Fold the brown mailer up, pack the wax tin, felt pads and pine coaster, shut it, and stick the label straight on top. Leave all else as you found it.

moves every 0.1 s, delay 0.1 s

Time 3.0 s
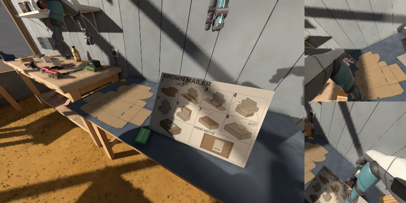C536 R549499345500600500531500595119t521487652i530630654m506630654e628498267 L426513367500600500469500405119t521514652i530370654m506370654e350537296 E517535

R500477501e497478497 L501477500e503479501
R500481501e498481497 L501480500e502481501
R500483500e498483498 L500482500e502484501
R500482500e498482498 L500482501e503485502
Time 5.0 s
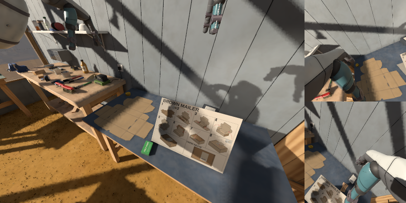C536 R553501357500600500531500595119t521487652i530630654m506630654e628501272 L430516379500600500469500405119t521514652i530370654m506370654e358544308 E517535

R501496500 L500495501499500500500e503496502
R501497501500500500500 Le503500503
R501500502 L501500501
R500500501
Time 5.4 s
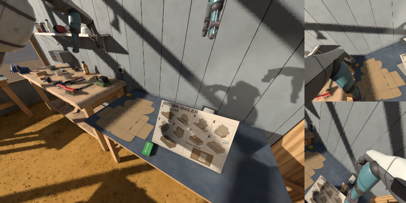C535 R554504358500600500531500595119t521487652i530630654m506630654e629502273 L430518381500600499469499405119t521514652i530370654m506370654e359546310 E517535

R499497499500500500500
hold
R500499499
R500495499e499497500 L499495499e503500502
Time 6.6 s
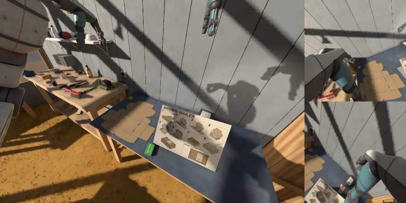C535 R556502366501600501531498595119t521487652i530630654m506630654e628503278 L433517388501600501469501405119t521514652i530370654m506370654e369552322 E517535

R502503506498500501500e498494495 L502503505498500501500e505497497
R501505504 L501505504e504501500
hold
R500497500
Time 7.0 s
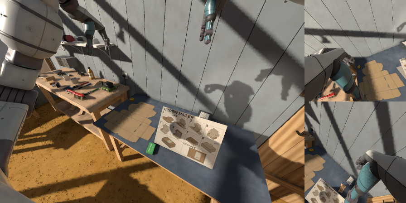C535 R558510374500600499530501595119t521487652i530630654m506630654e629506281 L435524396500600499469499405119t521514652i530370654m506370654e373557326 E517535

hold
hold
B500501500
B500503499
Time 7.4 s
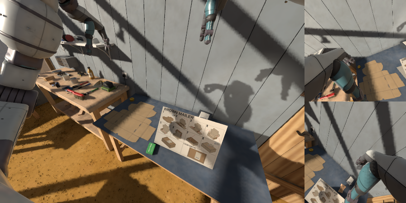C536 R558509373500600499531500595119t521487652i530630654m506630654e629506281 L435523396500600499469499405119t521514652i530370654m506370654e373557326 E517535

L500500501 B499505499
B499507498
B499510498
B499512498
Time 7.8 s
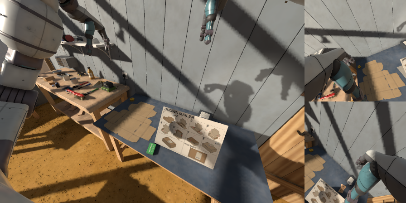C536 R558509373500600499531500595119t521487652i530630654m506630654e629506280 L435523396500600499469499405119t521514652i530370654m506370654e372557326 E517535

B499514497
B499516496
B498519496
B498520496
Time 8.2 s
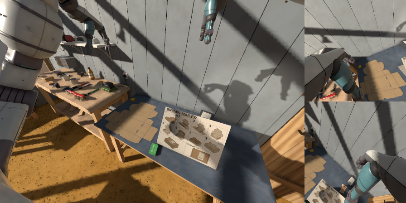C535 R558509373500600500531500595119t521487652i530630654m506630654e629506281 L435523396500600499469499405119t521514652i530370654m506370654e372557326 E517535

B498522495
B498524495
B498526494
B498528494
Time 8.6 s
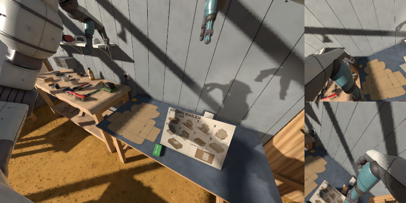C536 R558509373500600500531500595119t521487652i530630654m506630654e629506281 L435523395500600499469499405119t521514652i530370654m506370654e372557326 E517535

B498529493
B497531493
B497532493
B497533493
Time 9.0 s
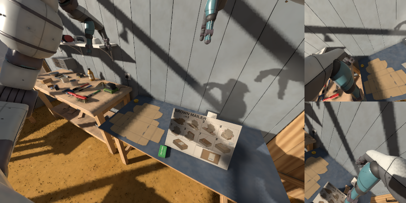C536 R558509373500600500531500595119t521487652i530630654m506630654e629506280 L435523395500600499469499405119t521514652i530370654m506370654e372557326 E517535

B497535493
B497536492
B497537492
B497538492
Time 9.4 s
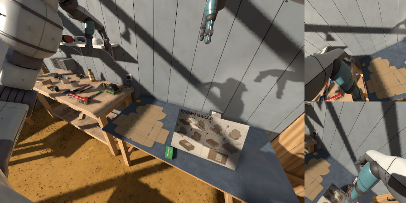C535 R558509373500600500531500595119t521487652i530630654m506630654e629506281 L435523395500600499469499405119t521514652i530370654m506370654e372557326 E517535

B497539491
B497539491
B497539491
B497540492
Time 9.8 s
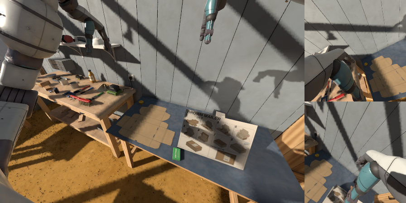C536 R558509373500600500531500595119t521487652i530630654m506630654e629506280 L435523395500600499469499405119t521514652i530370654m506370654e373557326 E517535

B496541491
B496541491
R499500500 B497541491
B497540491
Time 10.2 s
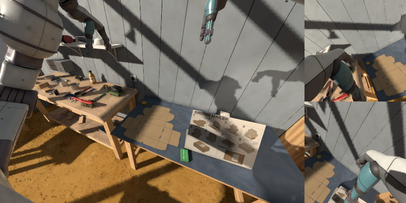C536 R558509373500600500531500595119t521487652i530630654m506630654e629506280 L435523395500600499469499405119t521514652i530370654m506370654e373557326 E517535

B497540491
B496540491
B497540491
B497539492
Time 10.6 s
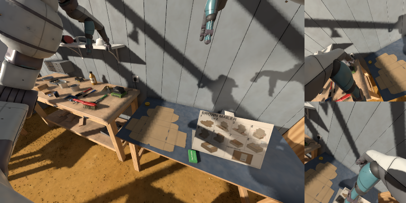C536 R558509373500600500531500595119t521487652i530630654m506630654e629506280 L435523395500600499469499405119t521514652i530370654m506370654e372557326 E517535

B497538492
B497537492
B497537492
B497536492
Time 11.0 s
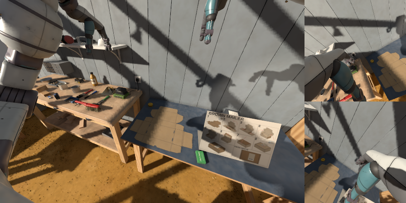C536 R558509373501600500531500595119t521487652i530630654m506630654e629506281 L435523395500600499469499405119t521514652i530370654m506370654e373557326 E517535

B497534492
B497533493
B497532493
B497530493
